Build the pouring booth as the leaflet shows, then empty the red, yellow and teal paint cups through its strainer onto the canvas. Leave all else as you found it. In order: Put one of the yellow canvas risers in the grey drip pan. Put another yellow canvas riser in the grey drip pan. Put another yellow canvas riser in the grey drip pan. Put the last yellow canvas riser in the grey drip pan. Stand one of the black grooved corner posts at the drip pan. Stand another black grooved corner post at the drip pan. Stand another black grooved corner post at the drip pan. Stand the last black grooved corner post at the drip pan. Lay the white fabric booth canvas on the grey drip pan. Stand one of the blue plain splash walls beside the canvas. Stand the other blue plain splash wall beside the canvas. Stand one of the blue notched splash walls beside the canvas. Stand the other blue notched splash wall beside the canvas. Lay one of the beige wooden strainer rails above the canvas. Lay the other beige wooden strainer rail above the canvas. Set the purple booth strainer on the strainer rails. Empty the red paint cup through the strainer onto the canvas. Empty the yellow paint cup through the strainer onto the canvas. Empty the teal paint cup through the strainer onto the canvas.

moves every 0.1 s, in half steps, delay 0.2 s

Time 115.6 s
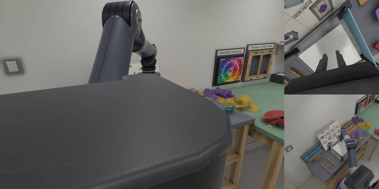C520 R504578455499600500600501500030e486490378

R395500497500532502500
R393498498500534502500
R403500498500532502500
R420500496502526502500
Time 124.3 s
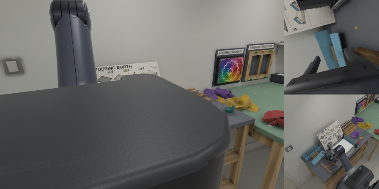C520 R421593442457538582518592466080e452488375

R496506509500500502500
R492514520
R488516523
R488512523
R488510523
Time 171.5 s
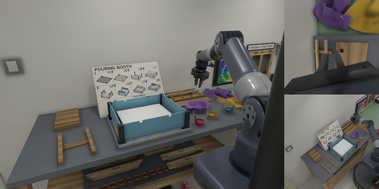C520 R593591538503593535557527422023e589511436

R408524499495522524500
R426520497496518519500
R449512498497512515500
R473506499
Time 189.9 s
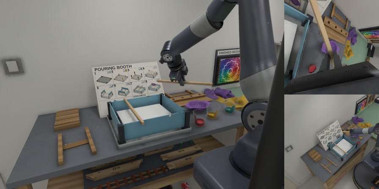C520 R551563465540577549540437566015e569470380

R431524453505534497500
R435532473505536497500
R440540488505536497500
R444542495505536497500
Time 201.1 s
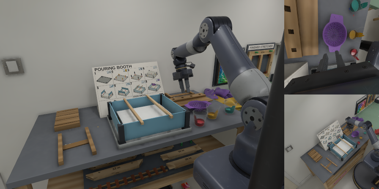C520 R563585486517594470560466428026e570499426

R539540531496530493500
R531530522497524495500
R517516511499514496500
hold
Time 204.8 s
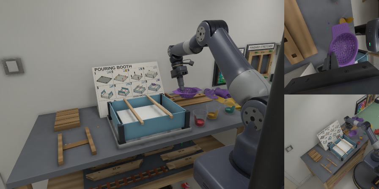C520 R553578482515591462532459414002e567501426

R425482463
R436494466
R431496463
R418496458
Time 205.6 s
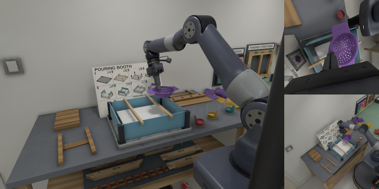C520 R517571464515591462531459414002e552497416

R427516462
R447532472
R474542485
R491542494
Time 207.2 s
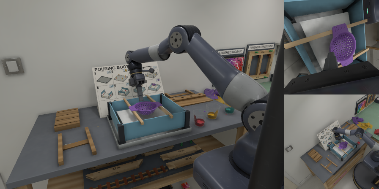C520 R496582455515591461531458415000e538505414

hold
hold
hold
hold
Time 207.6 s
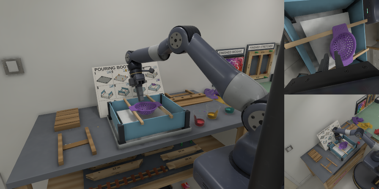C520 R496582455516591461531458415024e538505414

R504498497
R505508493
R506520491
R506524489500502502500
R504522491
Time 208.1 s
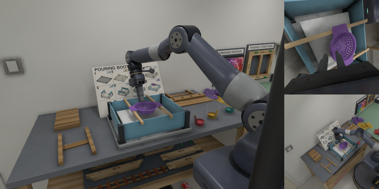C520 R496583455515591461531458415026e538505414

R505512493
hold
hold
R502498500500500500492
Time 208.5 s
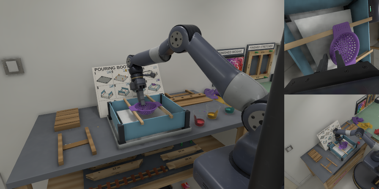C520 R497588453515591461530458414026e539504414

hold
R502498500500500500492
hold
R504498499500500500495
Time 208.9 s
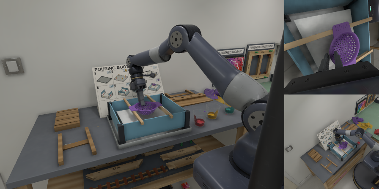C520 R497588453515591461530458414018e538504414

hold
R502498498500500500497
hold
hold
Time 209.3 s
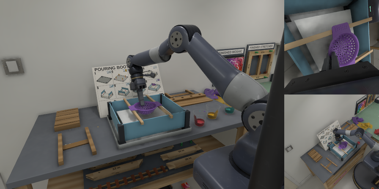C520 R497588453515591461530458414004e538505414

hold
R503496504
R502494508502500502500
R498496511
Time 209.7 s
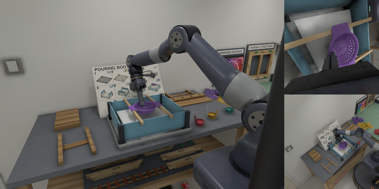C520 R497588453515591461530458415003e538505414

R498498511
R500502508
R500504502
hold
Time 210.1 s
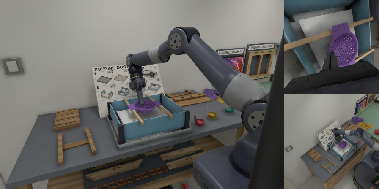C520 R496587455515591461530459414003e538506415

R502502500
hold
hold
R503498495
R504496491
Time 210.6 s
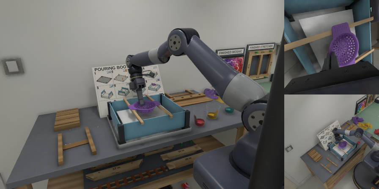C520 R496588456515591461530458414003e538507416

R506498489
R504502491
R503502495
hold
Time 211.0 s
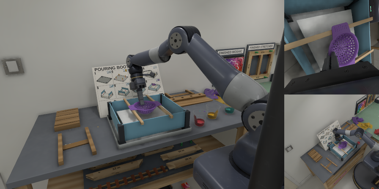C520 R497588454515591461530458414003e538506415

hold
R502500498502500502525
hold
hold
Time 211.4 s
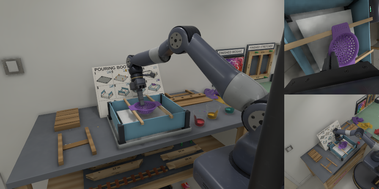C520 R497588454515591461530458414003e538505415

R502498500500500500500
hold
hold
R502492500
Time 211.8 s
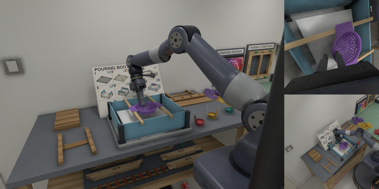C520 R497588454515591461531459414028e538505414

R500474508
R499454515500500502540
R506448509501502504540
R518450498503506505540
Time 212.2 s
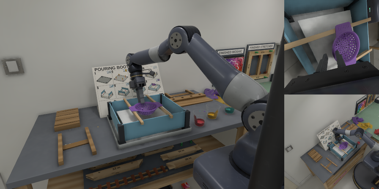C520 R496585455515591461531459414028e538505414

R543470489507514513540
R564488483510522520540
R575496476513526522540
R576498474513526524538
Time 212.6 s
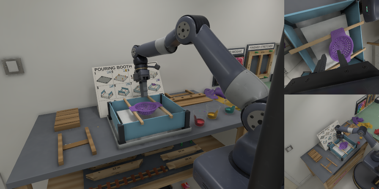C520 R502577455505593464527464411042e544497411

R575500476513524524500
R575498478513524522500
R577498478513524522500
R577498478511524522500
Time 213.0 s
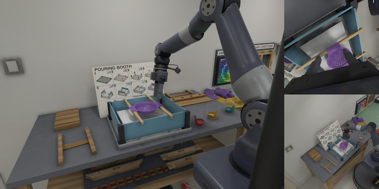C520 R518577450482595475514477404078e561480400

R567498480510522520500
R560498483510520518500
R564500483510520518500
R570504481510522520500
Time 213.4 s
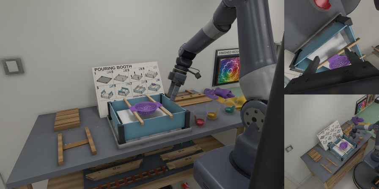C520 R533576445463592488499487401084e575472389

R574510481513524522500
R577516480513524524500
R577524480513524524500
R577530480513524522500
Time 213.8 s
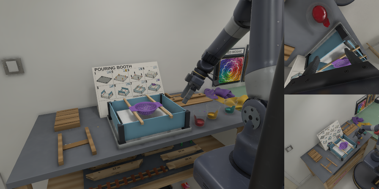C520 R549578441448585504484494401084e584468380

R577536480511526522500
R574536483511524522500
R562530485510520516500
R547522488509514512500
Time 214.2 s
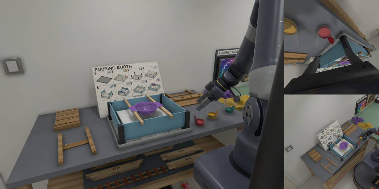C520 R565584437436574522465498406084e591468380

R525512493506506507500
hold
hold
hold
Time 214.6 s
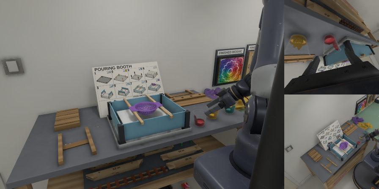C520 R574588435433567532457500410084e600471387

hold
hold
R498500500
R498502500
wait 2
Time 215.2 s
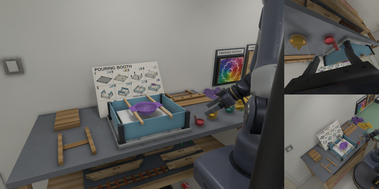C520 R573588435433567532458500409084e600471387

hold
R490514502
R481530506498500500500
R477540509
R479540508
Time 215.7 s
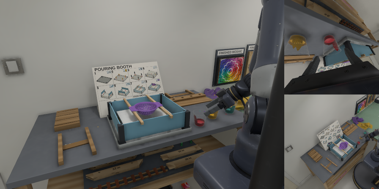C520 R573590435433567531458500409084e600472389

R479540508
R481538508
R483534508
R487528507
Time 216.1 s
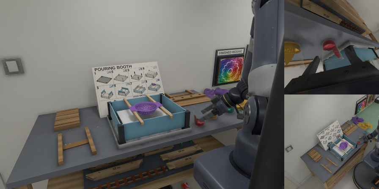C520 R568599437433567531458499409084e601477400

R493516504
R498504500
hold
R500498500500500500497
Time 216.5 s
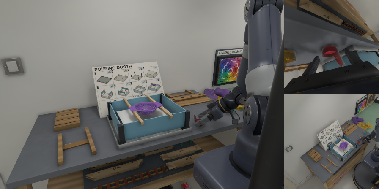C520 R565605438433567531458499409084e601482408

hold
R500500500500500500497
R500500498500500500497
R502500498500500500497
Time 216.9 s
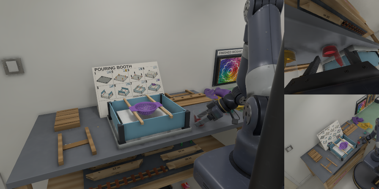C520 R565605438433567531458499409080e600482407

R502498500500500500497
R500498500500500500497
R500500500500500500497
R500500498500500500497
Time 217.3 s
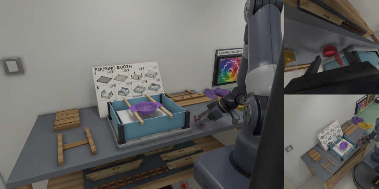C520 R565605438433567531458499409074e600482407

R500498500500500500497
R500498500500500500497
R500500500500500500497
R500500498500500500497
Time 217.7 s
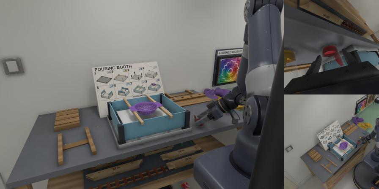C520 R565605438433567531458499409068e600482407

R502500498500500500497
R502500500500500500497
R500500500500500500497
R500498500500500500497
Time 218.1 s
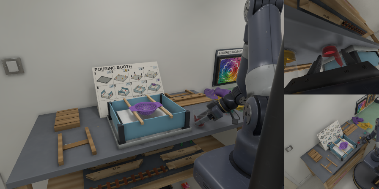C520 R565605438433567531458499409062e600482407

R500498498500500500497
hold
R500500500500500500497
R500500500500500500497
R500500500500500500497
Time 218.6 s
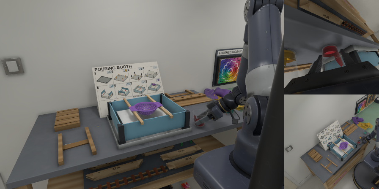C520 R565605438433567530458499409059e600482407

R500500498500500500497
R502500500500500500497
R502498500500500500497
hold
R500496498500500500497
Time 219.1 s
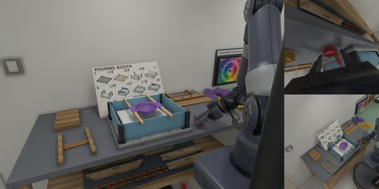C520 R565605438433567530458499409058e600482407

R498476498
R492450502502498500497
R475428507503492495500
R457416511504486489500
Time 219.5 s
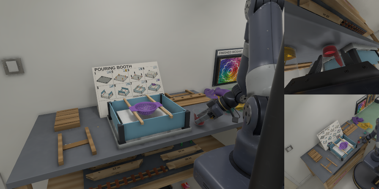C520 R564601438433567530458499409058e600480405

R446410515505482487500
R442410516505480487500
R435422520505476485497
R429438521505476483500
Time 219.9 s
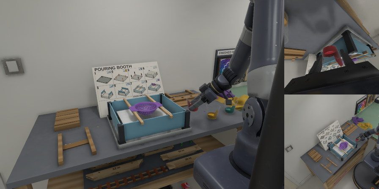C520 R555583441435572526468505405057e590469385

R433464520505478485500
R439486519503478487500
R435498522505476485500
R426500526507474482500
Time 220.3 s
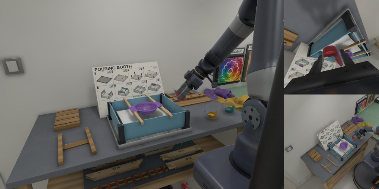C520 R540572446441579517486512402057e584467375

R417500525507472482500
R417502525507472482500
R435502522505476485500
R454500516504482489500
